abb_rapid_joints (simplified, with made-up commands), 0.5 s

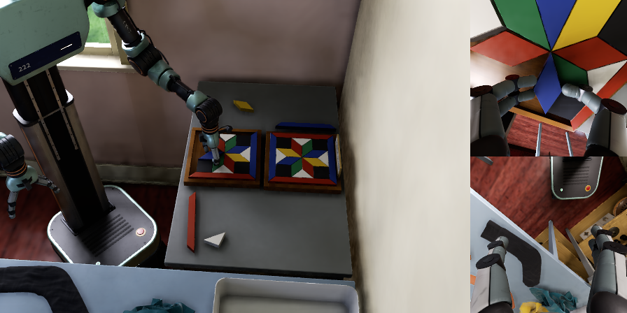R joints -27 3 135 3 -108 -88, 262 -244 170, 0 0 -100, 0 100 0, 126, tips 0 -75 146, 12 74 147, -12 74 147. L joints 3 17 81 17 -84 154, 426 351 34, 0 0 -100, 92 -39 0, 36, tips 0 28 129, 12 -24 130, -12 -27 131. Torso joints 884. Base. Camera 1350 -403 1402, -48 45 -75, 69 72 -1
T_ROB_R: MoveAbsJ [-26.8,3.1,135.0,3.0,-108.2,-87.7], v10, fine, tool0;
T_ROB_R: g_MoveTo 126.1;
T_ROB_R: Set_thumb [0.0,-74.9,145.6];
T_ROB_R: Set_index [11.5,73.6,146.7];
T_ROB_R: Set_middle [-11.5,73.6,146.7];
T_ROB_L: MoveAbsJ [2.7,16.5,81.3,16.5,-84.1,154.4], v10, fine, tool0;
T_ROB_L: g_MoveTo 36.0;
T_ROB_L: Set_thumb [0.0,27.7,129.5];
T_ROB_L: Set_index [11.5,-24.2,130.5];
T_ROB_L: Set_middle [-11.5,-26.6,130.9];
Set_torso [884.4];
Set_base [0.0,0.0,0.0];

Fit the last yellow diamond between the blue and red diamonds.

T_ROB_R: MoveAbsJ [-26.9,2.9,135.1,2.8,-108.2,-87.8], v10, fine, tool0;
T_ROB_L: MoveAbsJ [0.4,21.3,83.7,21.5,-84.3,149.6], v60, fine, tool0;
T_ROB_L: g_MoveTo 48.3;
T_ROB_L: Set_thumb [0.0,33.3,129.4];
T_ROB_L: Set_index [11.5,-31.9,130.4];
T_ROB_L: Set_middle [-11.5,-32.3,130.9];
Set_base [0.1,0.1,0.0];
